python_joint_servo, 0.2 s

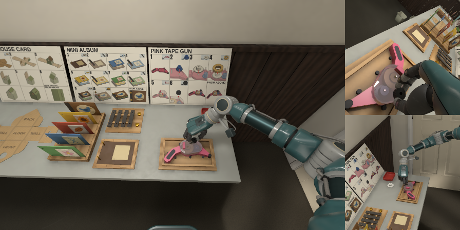R joints 51 44 -71 87 98 -64 -71, 481 -101 53, 0 0 -100, -17 98 0, 16, tips 15 31 124, 25 61 126, 7 63 125, -10 42 56, -22 41 51. Torso joints 751. Base. Head 0 52. Camera 128 -4 685, 62 0 -79, 0 -100 0
arm.servo_j([0.890, 0.775, -1.233, 1.524, 1.718, -1.112, -1.235])
arm.gripper.move(0.016)
arm.move_thumb(0.015, 0.031, 0.124)
arm.move_index(0.025, 0.061, 0.126)
arm.move_middle(0.007, 0.063, 0.125)
arm.move_ring(-0.010, 0.042, 0.056)
arm.move_little(-0.022, 0.041, 0.051)
torso.move(0.751)
base.move(0.000, 0.000, 0.000)
head.move(0.000, 0.906)

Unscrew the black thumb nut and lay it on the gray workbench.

arm.servo_j([0.987, 0.627, -1.293, 1.322, 1.792, -1.432, -1.702])
arm.gripper.move(0.002)
arm.move_thumb(0.018, 0.055, 0.115)
arm.move_index(0.021, 0.047, 0.120)
arm.move_middle(0.005, 0.051, 0.120)
arm.move_ring(-0.010, 0.042, 0.057)
